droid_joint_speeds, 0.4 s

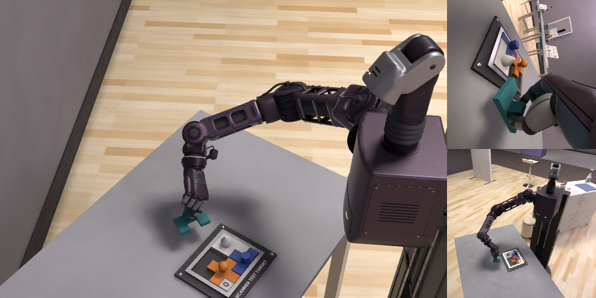R joints 43 48 -59 72 117 -67 -132, 482 -186 71, 38 34 -86, -55 83 9, 7, tips 14 25 104, 13 53 105, 6 38 53, -9 36 47, -18 35 43. Torso joints 796. Base. Camera 280 820 1282, 8 -72 -69, -99 -10 -1

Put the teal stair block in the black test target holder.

[0.26, -0.25, -0.43, 0.04, 0.01, -0.19, -0.17, 1.00, 0.000, 0.000, 0.000, 0.000, 0.000, 0.000, 0.000, 0.000, 0.000, 0.000, 0.000, 0.000, 0.000, 0.000, 0.000, 0.000, 0.000, 0.000, 0.000]
